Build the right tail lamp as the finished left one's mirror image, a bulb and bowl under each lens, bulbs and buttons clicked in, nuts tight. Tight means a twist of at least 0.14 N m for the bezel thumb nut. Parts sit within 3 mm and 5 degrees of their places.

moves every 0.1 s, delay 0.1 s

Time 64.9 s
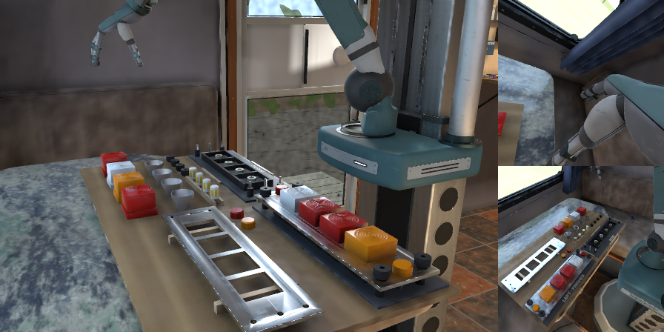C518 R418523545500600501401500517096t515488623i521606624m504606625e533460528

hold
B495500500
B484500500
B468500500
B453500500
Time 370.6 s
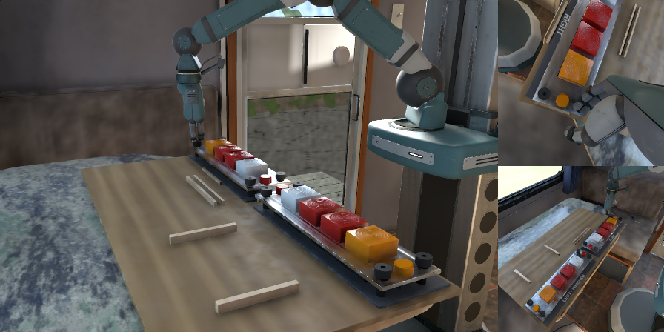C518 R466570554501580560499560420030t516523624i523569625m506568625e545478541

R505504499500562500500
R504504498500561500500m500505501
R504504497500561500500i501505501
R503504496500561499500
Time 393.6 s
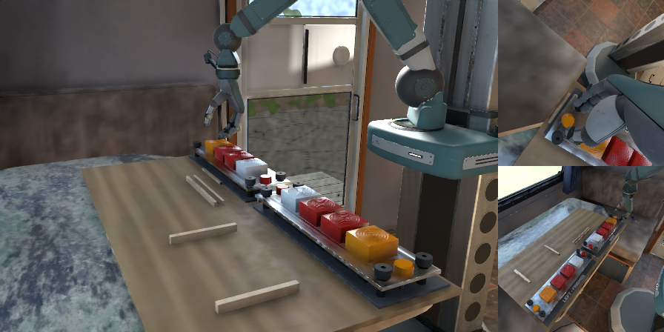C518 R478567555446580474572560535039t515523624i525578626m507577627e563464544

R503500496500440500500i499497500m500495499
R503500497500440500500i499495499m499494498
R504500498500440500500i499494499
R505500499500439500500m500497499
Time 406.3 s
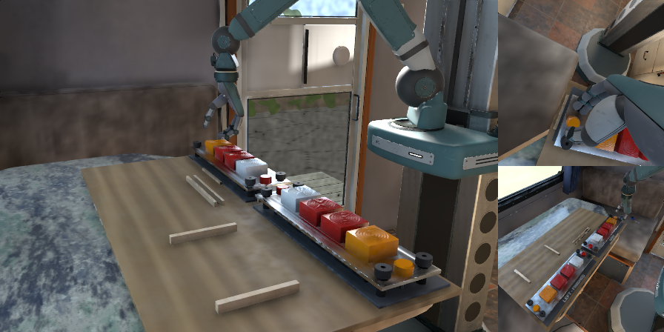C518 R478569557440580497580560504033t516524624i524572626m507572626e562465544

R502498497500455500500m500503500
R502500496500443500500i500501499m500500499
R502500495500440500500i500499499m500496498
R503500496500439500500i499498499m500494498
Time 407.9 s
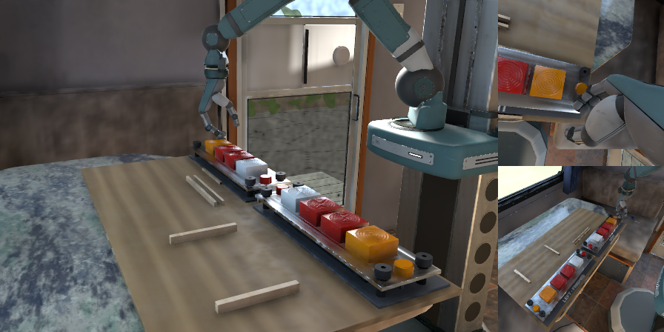C518 R487568557560580499420560501032t515523624i524570625m506571625e557468547

R498500504500439500500
R497500504500440500500
R497500503500440500500
R496500502500440500500
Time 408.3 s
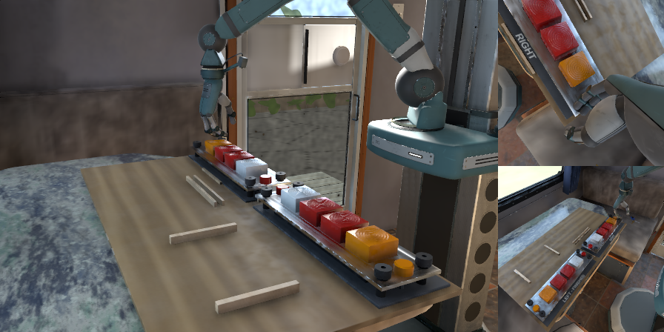C518 R486568561540580545446560441032t515523624i524570625m506571625e556469546

R496500501500440500500
R495500501500440500500
R495500500500440500500
R496500498500440500500
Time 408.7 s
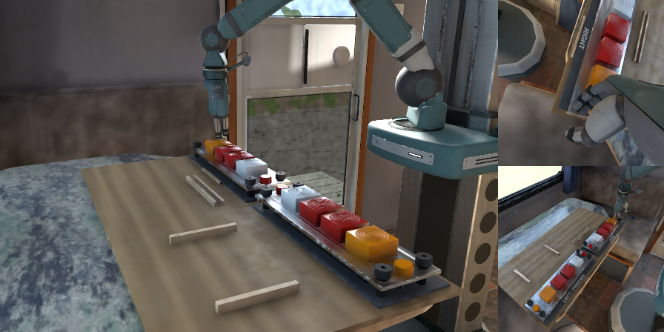C518 R483568562499580560501560420032t515523624i524570625m506571625e558468544

R496500497500439500500
R497499497500440500500
R497500497500444500500
R498500497500464500500
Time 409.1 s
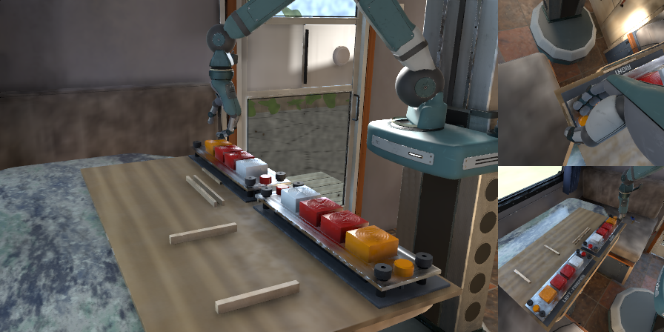C518 R479568560450580534566560455032t515523624i524570625m506571625e561465543

R499500499500485500500
hold
R500500500
R500501500
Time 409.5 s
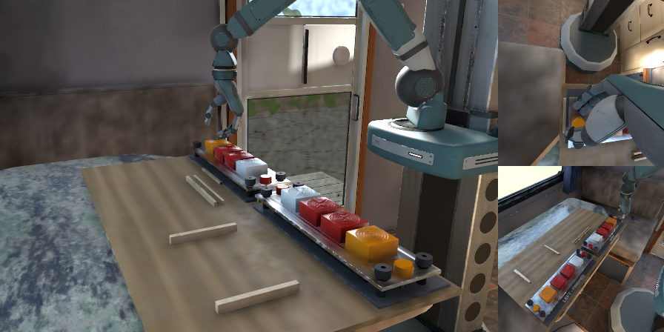C518 R478568558442580516577560479032t515523624i524570625m506571625e562465544

R500506500
R499510501500504500500
R500508502500524500500
R501505504500546500500
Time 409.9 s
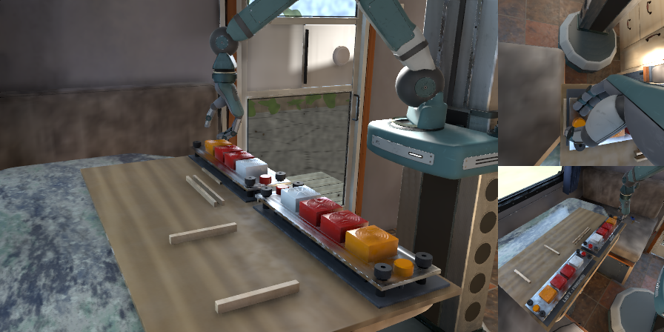C518 R478570559443580519576560475030t515523624i524569625m506569624e561465544

R501504505500558500500i500502501m500502501
R502504504500561500500i500503501
R504504504500561500500i500504501m500504502
R505504503500561500500
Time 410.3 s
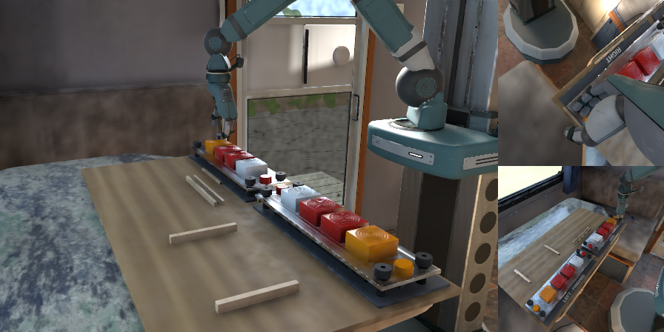C518 R480570561468580551543560432029t516523624i523567625m506568624e558467544

R505504502500561500500i501506501m500505502
R505504501500561500500
R505504499500561500500i501507501m501506502
R505504498500561500500
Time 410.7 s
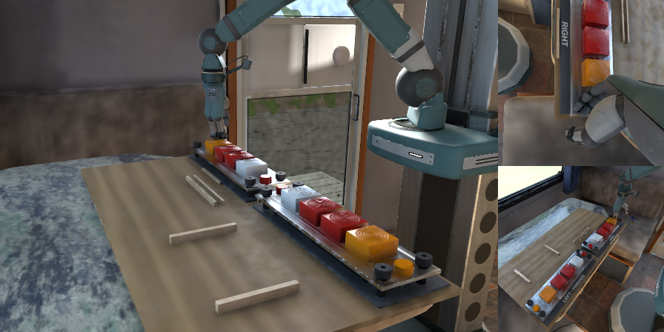C518 R484570561523580555469560426029t516523624i523568625m506568624e555469545

R505504497500561500500m500507502
R504504497500561500500i501508501
R503504496500561500500m500508503
R502504495500561499500i502509502
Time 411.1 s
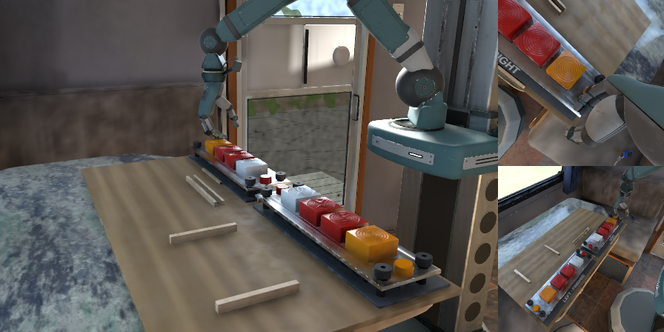C518 R487570559557580519424560475030t516523624i523568625m506569624e555469547

R501504495499561499500
R500505495500561499500m501508503
R498505495500561499500i502509501
R497505495500561499500
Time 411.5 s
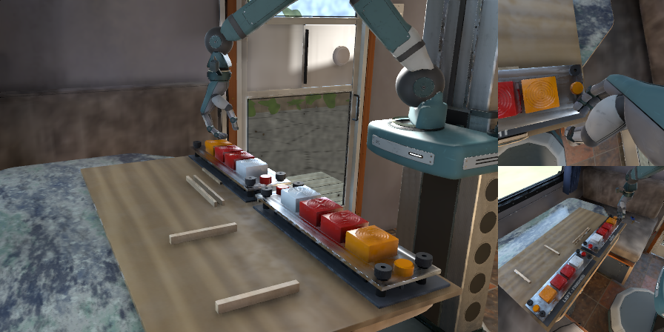C518 R487570555551580469431560541031t516523624i524569625m507569625e557468548

R496505496500561499500m500508502
R496505497500561500500m500509502
R495505498500561500500i501510501
R495505499500561499500
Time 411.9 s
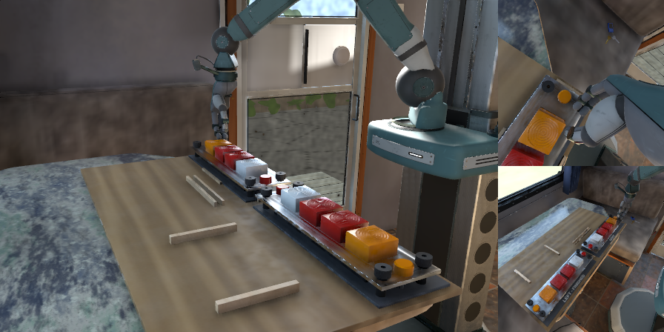C518 R483570552510580441485560579031t516524624i524569625m506569625e561466547

R494505500499561499500m500509502
R495505501500560499500m500509502
R496505502500561499500
R496506503500561499500i502509501
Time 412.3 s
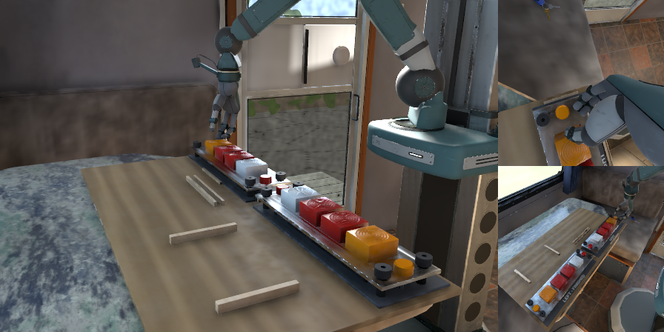C518 R479570553462580453550560562032t516524624i524570625m506570625e562464546

R497506504500561500500
R498505504500557500500
R500500503500538500500m501509502
R501496501500512500500
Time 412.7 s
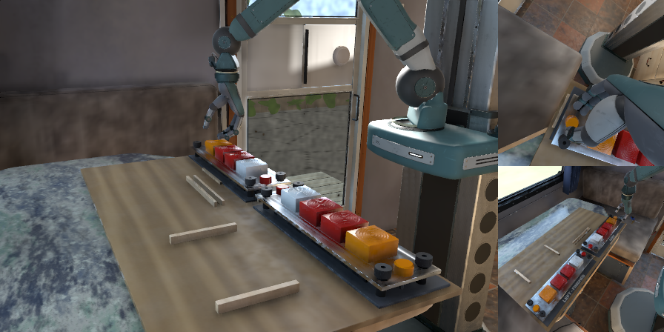C518 R478570557440580495579560507032t516524624i524571625m506571625e562465544

R501496499500479500500
R502498497500455500500m500503501
R502500496500442500500i500500501m500499500
R503500496500440500500i499498500m500498499
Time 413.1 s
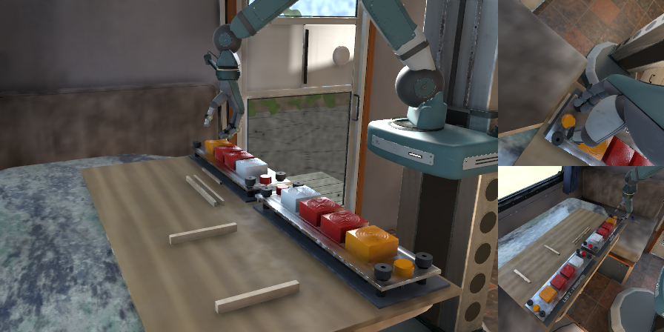C518 R478568555446580474572560535039t515523624i525578626m507578627e563464544

R503500496500440500500i499497500m500495499
R503501497500440500500i499495499m499494498
R504500498500439500500i499495499
R505500499500440500500i499496499
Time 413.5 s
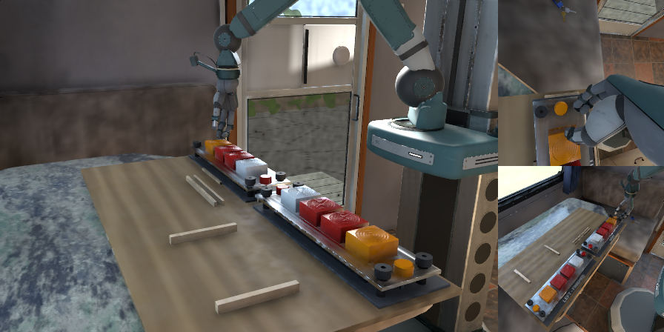C518 R481568553484580442521560577035t515523624i524574626m506572626e563464546

R505500501500440500500m500499500
R505500502500440500500i500499500
R504500502500439501500
R504500502500439501500
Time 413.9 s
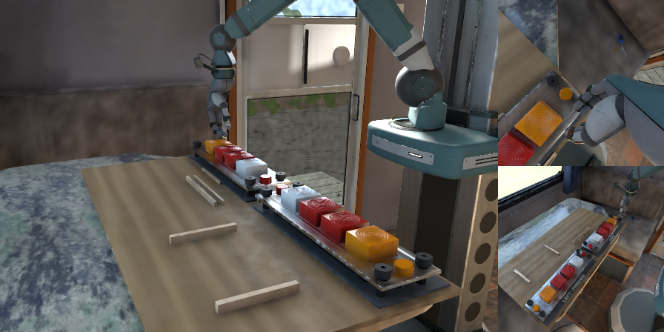C518 R485568553534580450456560566032t515523624i524571625m506571625e560466547

R503500504500440500500
R502500505500440500500
R501500505500440500500
R500500504500440500500
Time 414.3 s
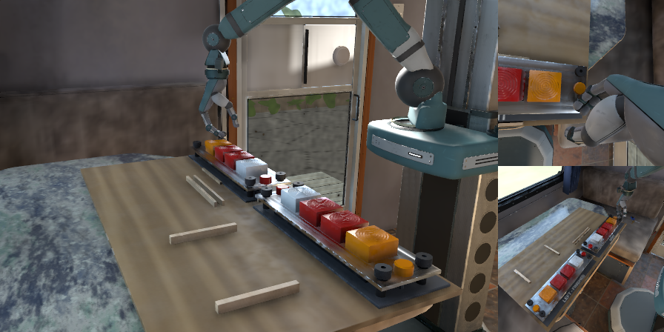C518 R487568556560580492421560510032t515523624i524571625m506571625e557468547

R499500504500440500500
R498501505500440500500
R497500504500440500500
R497500503500440500500
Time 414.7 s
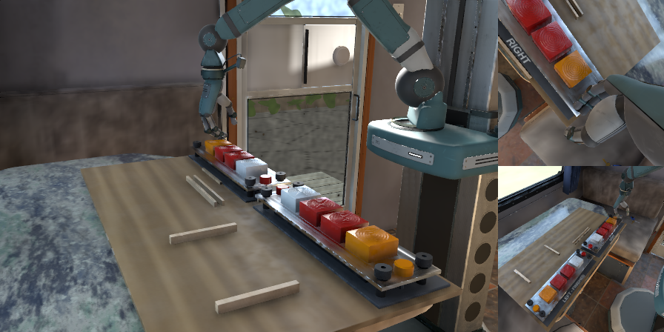C518 R486568560545580540440560447032t515523624i524571625m506571625e556469546

R496500502500439500500
R496500502500440500500
R495500501500440500500
R495500499500440500500
